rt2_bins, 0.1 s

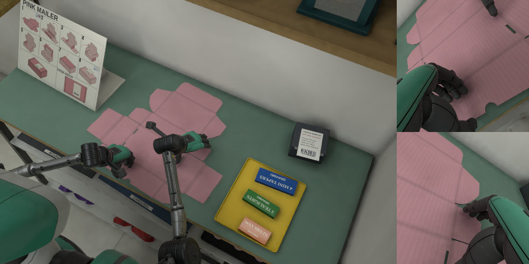R 615 -132 23, 2 -1 -100, 93 -37 2, 96, tips 15 -12 123, 21 106 124, 4 106 125, -13 107 122, -28 104 102. L 452 47 24, -12 2 -99, -98 17 12, 40, tips 15 -19 124, 21 -74 125, 4 -74 125, -12 -75 122, -27 -77 109. Base. Camera 2 -426 1208, 50 21 -84, 40 -91 1

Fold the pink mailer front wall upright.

0 128 128 125 128 128 128 0 128 128 128 128 128 128 128 128 128 128 128 128 128 128 128 128 128 125 128 128 128 149 128 128 128 128 128 128 128 128 128 128 128 128 128 128 128 128 128 128
